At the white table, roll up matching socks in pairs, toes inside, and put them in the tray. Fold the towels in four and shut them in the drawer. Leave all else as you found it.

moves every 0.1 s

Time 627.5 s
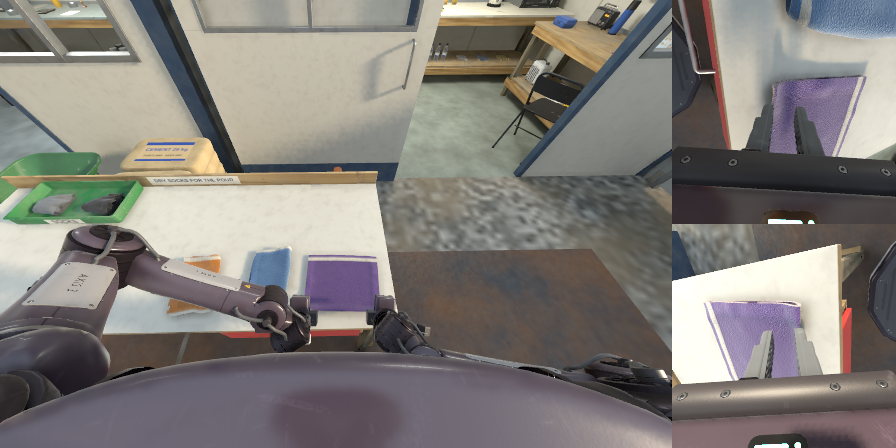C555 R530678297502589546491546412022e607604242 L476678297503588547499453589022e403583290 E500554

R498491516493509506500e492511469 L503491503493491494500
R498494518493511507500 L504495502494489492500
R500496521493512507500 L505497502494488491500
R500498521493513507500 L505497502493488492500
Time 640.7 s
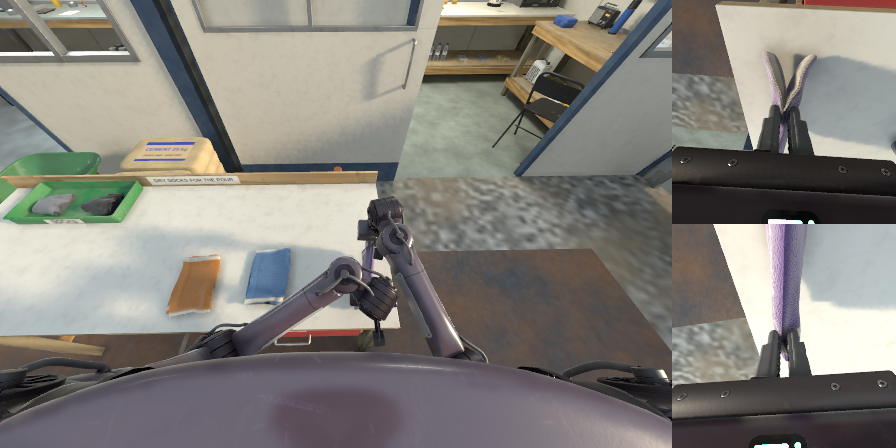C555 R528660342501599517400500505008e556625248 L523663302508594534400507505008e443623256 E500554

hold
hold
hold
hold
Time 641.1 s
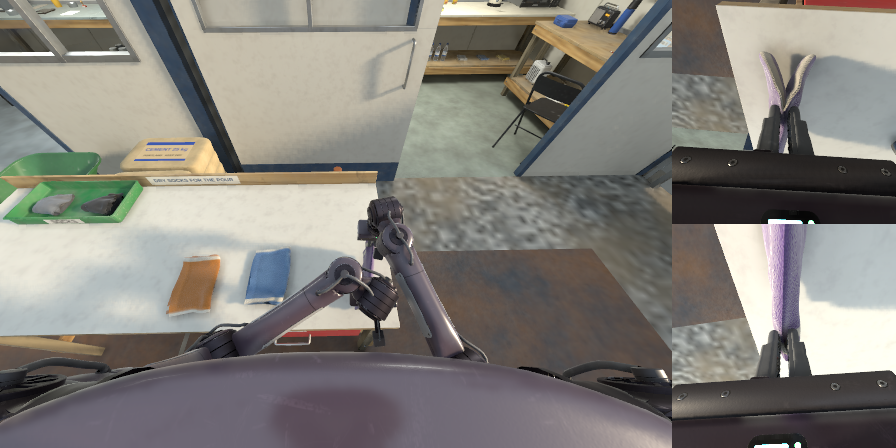C555 R528660342501599517400500505008e556625248 L523663302508594534400507505008e443623256 E500554

hold
hold
hold
hold
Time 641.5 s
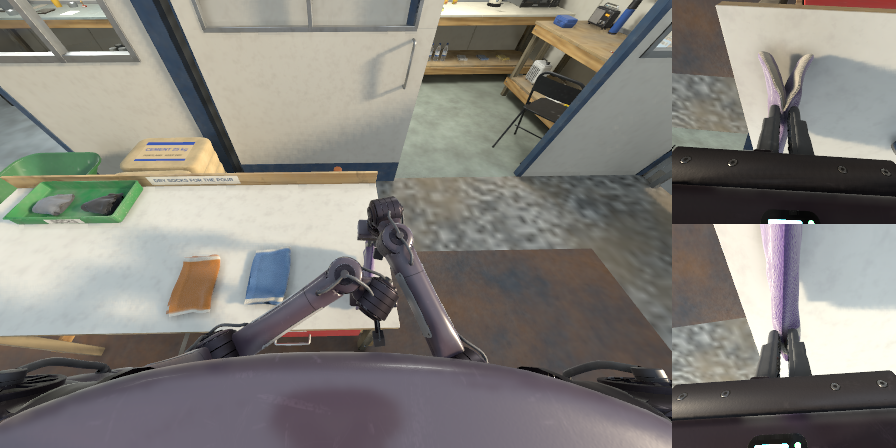C555 R528660342501599517400500505008e556625248 L523663302508594534400507505008e443623256 E500554

hold
hold
hold
hold
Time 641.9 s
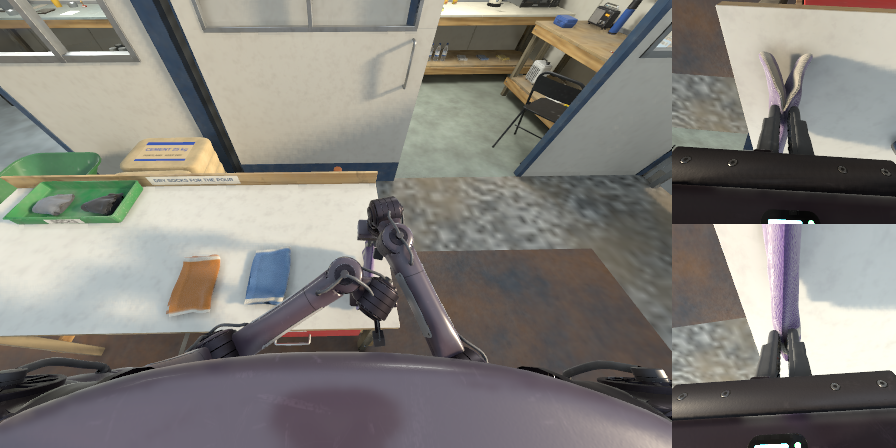C555 R528660342501599517400500505008e556625248 L523663302508594534400507505008e443623256 E500554

hold
hold
hold
hold
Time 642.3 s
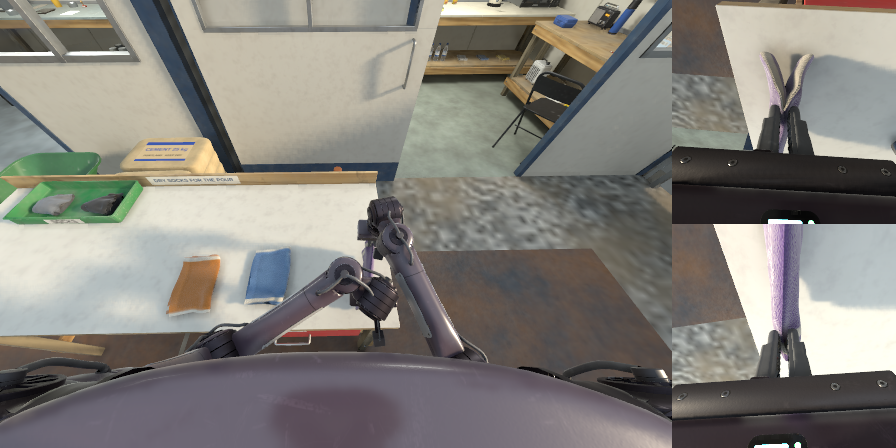C555 R528660342501599517400500505008e556625248 L523663302508594534400507505008e443623257 E500554

hold
hold
hold
hold
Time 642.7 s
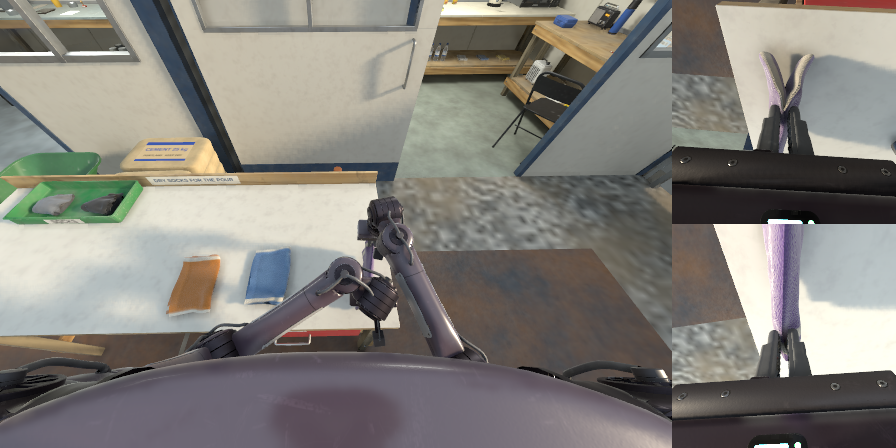C555 R528660342501599517400500505008e556625248 L523663302508594534400507505008e443623257 E500554

hold
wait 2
R499499500e494500500
Re491500499
hold
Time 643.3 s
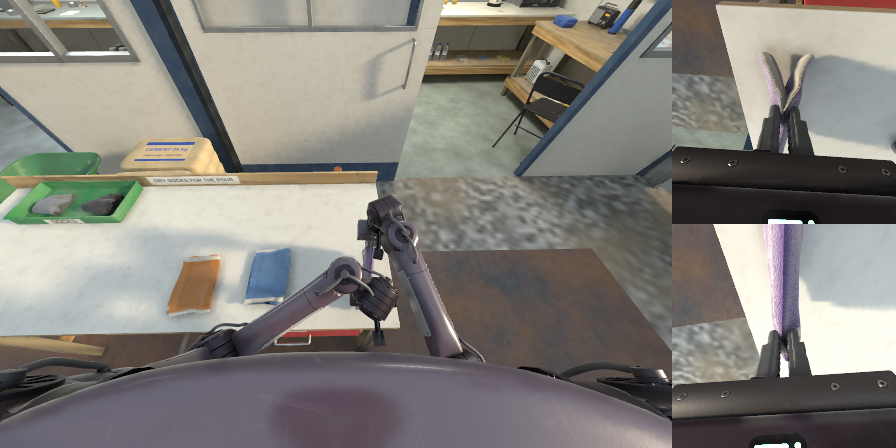C555 R528660342501599517400500505008e554625248 L523663302508594534400507505008e443623257 E500554

Re492499502
hold
Re491499505
hold
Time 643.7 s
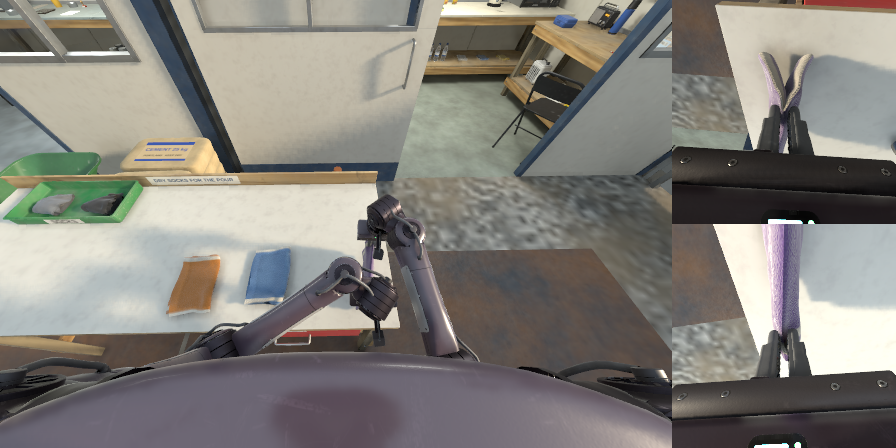C555 R528660342501599517400500505008e551624249 L523663302508594534400507505008e443623257 E500554

Re491498507
Re490497509
Re491497509
hold
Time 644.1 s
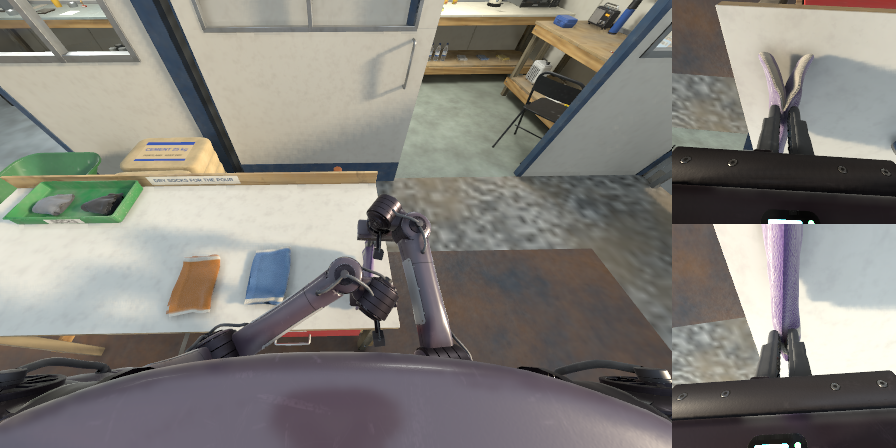C555 R528660342501599517400500505008e547624251 L523663302508594534400507505008e443623256 E500554

Re496498505
hold
hold
hold
R497500499 L498499498500499499500
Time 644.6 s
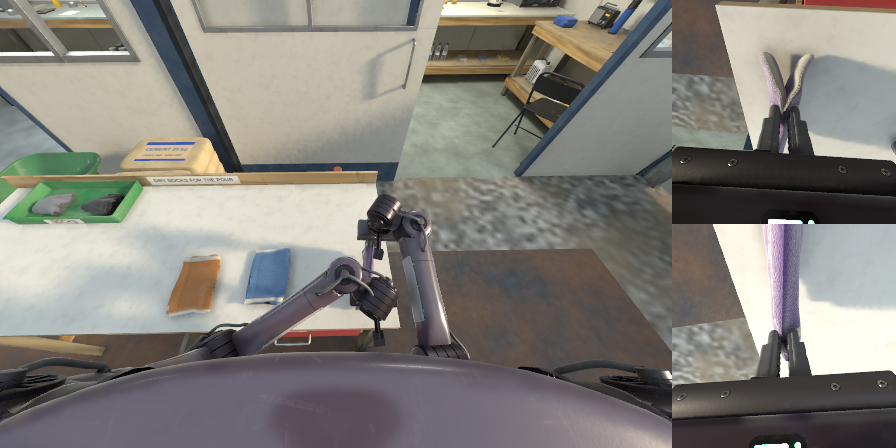C555 R528660342501599517400500505008e546623252 L523663302508594534400507505008e443623256 E500554

R493500500 L496498499
R487501500501500499500 L493497499499500498500
R482503500501500498500 L489497499499500496500
R479504500500500498500 L484500499500500496500
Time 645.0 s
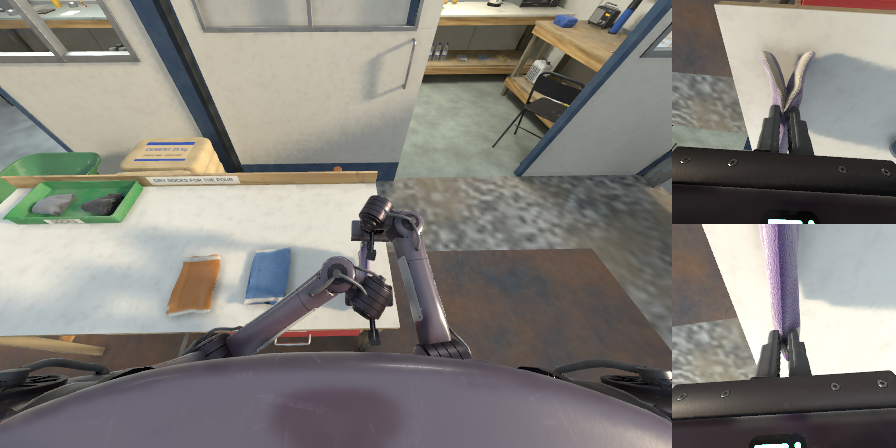C555 R523661342503598517400502505008e548623254 L520663302511594533401510505008e440623255 E500554

R477505501500500498500 L481502500500500496500
R477506501500500497500 L479505500499500495500e464493506
R478508500500500497500 L479508499499500495500e459489511
R479510500501500497500 L480510499500500495500
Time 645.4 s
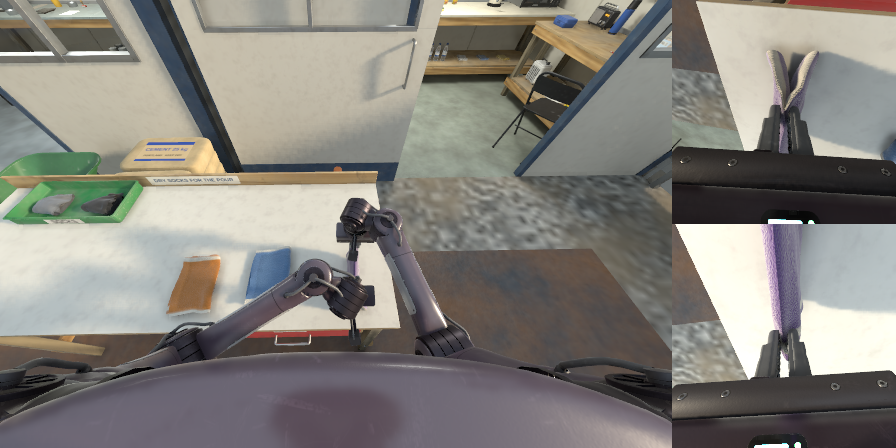C555 R513665343507598517400506505008e550622258 L512665302517593533401516504008e425620258 E500554

R480511500501500498500 L480511499500500495500
R481512500500500498500 L481513499500500495500
R482513500500500498500 L482514499500500495500
R483514500500500498500 L483515499499500495500
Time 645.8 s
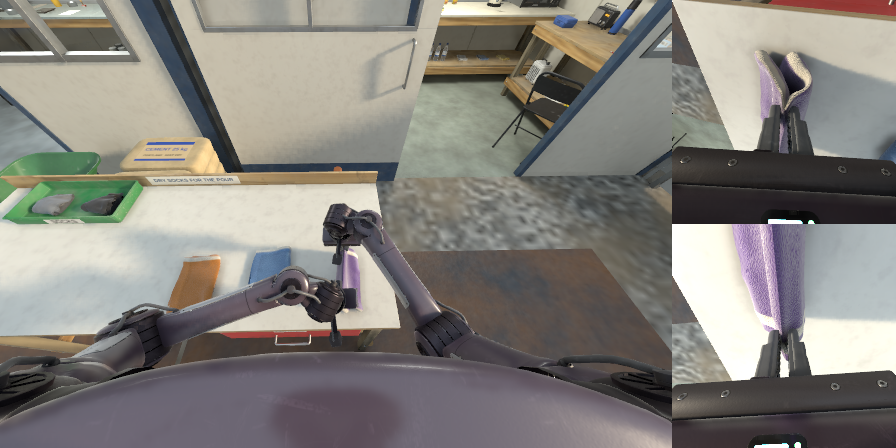C555 R505671343510598517401510505008e551620264 L503671302523592533403523504007e408611264 E500554

R484515500501500498500 L484516499499500495500
R484516500501500497500 L485516499500500494500
R486517500500500497500 L485517499500500494500
R485516500500500497500 L484517499500500495500
